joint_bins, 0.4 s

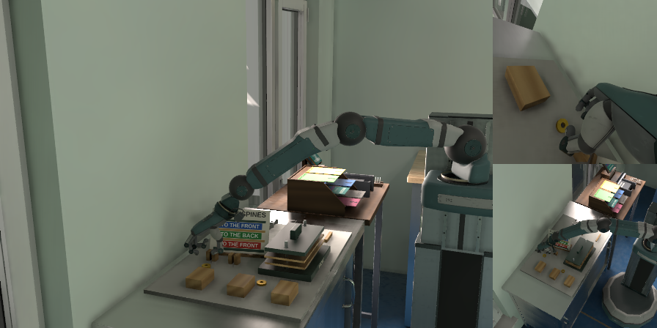R joints 64 75 50 18 0, 404 -683 49, 0 0 -100, 43 -90 0, 21, tips 17 22 106, 17 72 107, 6 44 74. Torso joints 792. Base. Camera 1677 62 667, -88 -42 -22, -42 91 -2

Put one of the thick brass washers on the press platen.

128 129 128 127 128 57 128 128 128 128 128 128 128 128 128 128 128 128 128
